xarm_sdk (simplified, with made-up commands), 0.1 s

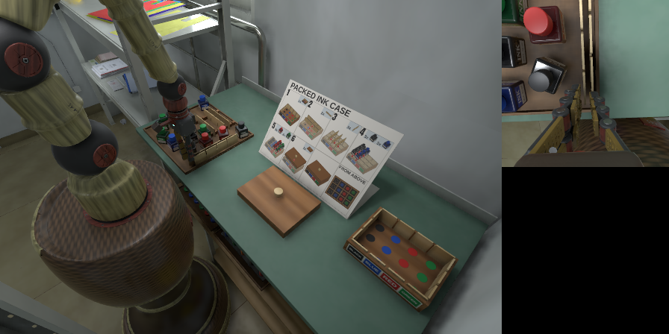R 254 198 58, 0 -1 -100, 35 -94 0, 13. Base. Camera 231 -543 715, 23 66 -72, 94 -35 -2
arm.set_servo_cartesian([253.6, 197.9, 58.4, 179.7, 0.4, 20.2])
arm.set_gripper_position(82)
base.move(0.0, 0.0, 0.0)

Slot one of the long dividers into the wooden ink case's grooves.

arm.set_servo_cartesian([254.4, 197.8, 54.4, 180.1, 0.1, 20.3])
arm.set_gripper_position(4)
